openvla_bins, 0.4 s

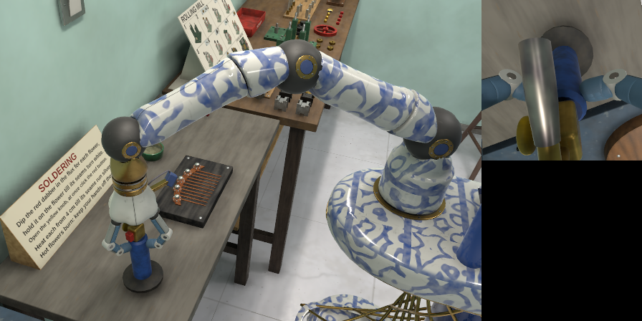R -203 164 923, -5 79 61, 29 60 -75, 32, tips 0 -23 132, 22 12 132, -21 11 132. Base. Camera 821, 6 -79 -61

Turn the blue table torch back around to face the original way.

129 129 128 132 67 82 31 128 128 128 128 128 128 128 128 128 128 128 128
